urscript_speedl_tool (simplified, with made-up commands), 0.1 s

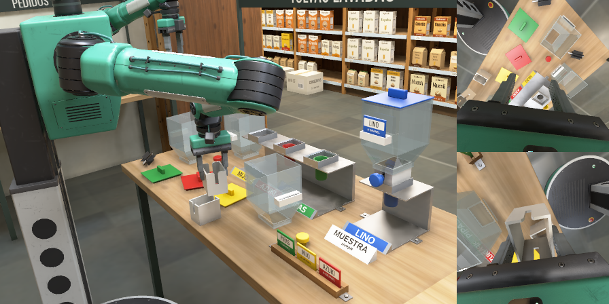R -85 519 1179, 0 100 1, -97 1 -24, 59. L -216 224 1651, 0 100 0, 49 0 87, 60. Base. Camera 710, -3 36 93, 100 8 0

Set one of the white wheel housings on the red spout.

right: speedl(in_tool([-0.117, -0.082, -0.194, 0.03, 0.01, 0.66]), a=5)
right: rq_move(140)
left: speedl(in_tool([0.000, 0.000, 0.000, 0.00, 0.00, 0.00]), a=5)
left: rq_move(117)
set_base([0.000, 0.000, 0.00])
